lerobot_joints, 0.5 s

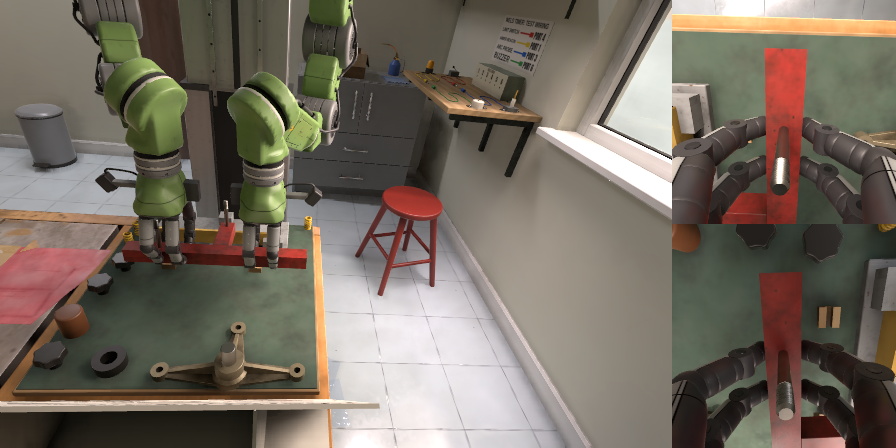R joints -27 -26 57 78 126 140 -27, 389 -41 91, 1 0 -100, -100 0 -1, 19, tips 18 -18 146, 18 17 146, -18 18 146, -18 -18 146. L joints -16 -20 38 97 115 153 -48, 389 108 90, 0 0 -100, 100 0 0, 19, tips 18 17 146, 18 -18 146, -18 -18 146, -18 18 146. Torso joints 717. Base. Camera 872 153 487, -82 13 -55, 7 99 12
{"right_j1.pos": -27.2, "right_j2.pos": -26.3, "right_j3.pos": 57.2, "right_j4.pos": 78.4, "right_j5.pos": 125.7, "right_j6.pos": 139.9, "right_j7.pos": -26.5, "right_grip.pos": 15, "right_thumb_x.pos": 18.5, "right_thumb_y.pos": -17.9, "right_thumb_z.pos": 146.0, "right_index_x.pos": 18.4, "right_index_y.pos": 17.5, "right_index_z.pos": 146.4, "right_middle_x.pos": -18.4, "right_middle_y.pos": 17.7, "right_middle_z.pos": 146.2, "right_ring_x.pos": -18.4, "right_ring_y.pos": -17.8, "right_ring_z.pos": 145.7, "left_j1.pos": -16.3, "left_j2.pos": -20.2, "left_j3.pos": 38.1, "left_j4.pos": 97.1, "left_j5.pos": 115.3, "left_j6.pos": 153.3, "left_j7.pos": -48.4, "left_grip.pos": 15, "left_thumb_x.pos": 18.4, "left_thumb_y.pos": 17.5, "left_thumb_z.pos": 145.6, "left_index_x.pos": 18.4, "left_index_y.pos": -18.0, "left_index_z.pos": 146.2, "left_middle_x.pos": -18.4, "left_middle_y.pos": -17.9, "left_middle_z.pos": 146.2, "left_ring_x.pos": -18.4, "left_ring_y.pos": 17.6, "left_ring_z.pos": 146.2, "t1.pos": 717.0, "forward.pos": 0.0, "left.pos": 0.0, "turn_left.pos": 0.0}

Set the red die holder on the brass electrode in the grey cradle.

{"right_j1.pos": -31.5, "right_j2.pos": -38.0, "right_j3.pos": 51.6, "right_j4.pos": 98.5, "right_j5.pos": 120.5, "right_j6.pos": 147.4, "right_j7.pos": -27.6, "right_grip.pos": 4, "right_thumb_x.pos": 18.5, "right_thumb_y.pos": 7.7, "right_thumb_z.pos": 133.5, "right_index_x.pos": 18.4, "right_index_y.pos": -19.2, "right_index_z.pos": 125.7, "right_middle_x.pos": -18.4, "right_middle_y.pos": -17.2, "right_middle_z.pos": 126.5, "right_ring_x.pos": -18.4, "right_ring_y.pos": 15.7, "right_ring_z.pos": 127.5, "left_j1.pos": -25.1, "left_j2.pos": -36.7, "left_j3.pos": 45.3, "left_j4.pos": 104.7, "left_j5.pos": 116.7, "left_j6.pos": 152.0, "left_j7.pos": -38.3, "left_grip.pos": 4, "left_thumb_x.pos": 18.4, "left_thumb_y.pos": -5.6, "left_thumb_z.pos": 134.1, "left_index_x.pos": 18.4, "left_index_y.pos": 17.0, "left_index_z.pos": 126.8, "left_middle_x.pos": -18.4, "left_middle_y.pos": 17.1, "left_middle_z.pos": 126.8, "left_ring_x.pos": -18.4, "left_ring_y.pos": -17.7, "left_ring_z.pos": 126.9, "t1.pos": 719.7, "forward.pos": 0.1, "left.pos": 0.0, "turn_left.pos": 0.0}
